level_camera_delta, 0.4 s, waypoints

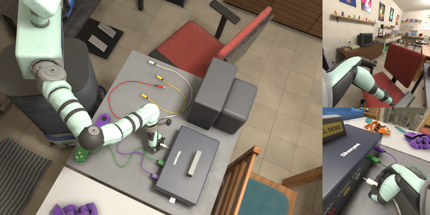R 67 1274 350, 53 85 -1, -42 25 -87, 2, tips 15 28 91, 15 48 92, 5 37 56. L -65 1069 1092, 45 65 -61, -82 3 -57, 81, tips 13 10 103, 18 -89 104, 3 -89 105. Base. Camera 1305, 5 92 39, 100 -5 0

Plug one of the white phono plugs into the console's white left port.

R509499498500500500498t501503499i501497499m500500500 L500500500 B500500500
